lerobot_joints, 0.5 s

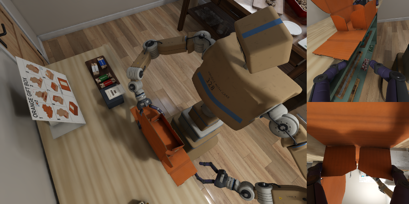R joints 69 38 -74 81 -52 28 -49, 442 -92 909, -2 85 -53, -100 -3 -1, 126, tips 0 -84 139, 0 80 142. L joints 35 82 -81 113 0 19 127, 341 271 848, 44 -77 -47, -89 -41 -18, 54, tips 0 35 146, 0 -35 147. Torso joints 478. Base. Camera 649 171 1781, -28 -38 -88, -86 51 6
{"right_j1.pos": 68.7, "right_j2.pos": 38.1, "right_j3.pos": -73.9, "right_j4.pos": 80.5, "right_j5.pos": -52.0, "right_j6.pos": 28.2, "right_j7.pos": -48.7, "right_grip.pos": 100, "right_thumb_x.pos": 0.0, "right_thumb_y.pos": -84.1, "right_thumb_z.pos": 139.4, "right_index_x.pos": 0.0, "right_index_y.pos": 80.3, "right_index_z.pos": 141.9, "left_j1.pos": 34.8, "left_j2.pos": 82.0, "left_j3.pos": -80.5, "left_j4.pos": 113.2, "left_j5.pos": -0.3, "left_j6.pos": 18.8, "left_j7.pos": 127.5, "left_grip.pos": 43, "left_thumb_x.pos": 0.0, "left_thumb_y.pos": 35.1, "left_thumb_z.pos": 145.9, "left_index_x.pos": 0.0, "left_index_y.pos": -35.2, "left_index_z.pos": 146.6, "t1.pos": 478.1, "forward.pos": 0.0, "left.pos": 0.0, "turn_left.pos": 0.0}

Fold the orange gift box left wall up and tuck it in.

{"right_j1.pos": 68.5, "right_j2.pos": 37.8, "right_j3.pos": -74.3, "right_j4.pos": 79.8, "right_j5.pos": -52.0, "right_j6.pos": 28.4, "right_j7.pos": -49.2, "right_grip.pos": 100, "right_thumb_x.pos": 0.0, "right_thumb_y.pos": -74.0, "right_thumb_z.pos": 143.9, "right_index_x.pos": 0.0, "right_index_y.pos": 65.1, "right_index_z.pos": 147.6, "left_j1.pos": 41.0, "left_j2.pos": 81.0, "left_j3.pos": -84.6, "left_j4.pos": 118.5, "left_j5.pos": -1.5, "left_j6.pos": 12.7, "left_j7.pos": 128.0, "left_grip.pos": 43, "left_thumb_x.pos": 0.0, "left_thumb_y.pos": 34.7, "left_thumb_z.pos": 145.9, "left_index_x.pos": 0.0, "left_index_y.pos": -34.7, "left_index_z.pos": 146.6, "t1.pos": 477.5, "forward.pos": 0.1, "left.pos": 0.0, "turn_left.pos": 0.0}
